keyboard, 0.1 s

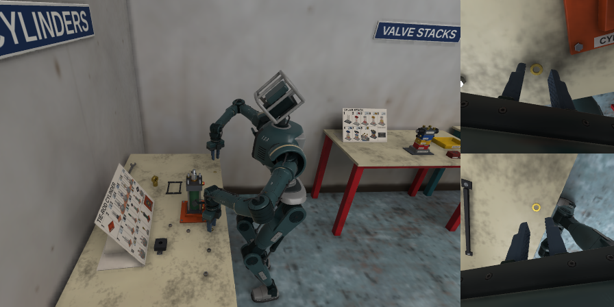R -55 854 1487, 1 100 0, 80 -1 60, 25. L -45 944 952, 1 100 0, 40 0 92, 35. Base. Camera 967, 2 48 88, 100 -5 0

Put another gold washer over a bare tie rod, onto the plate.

L> f4
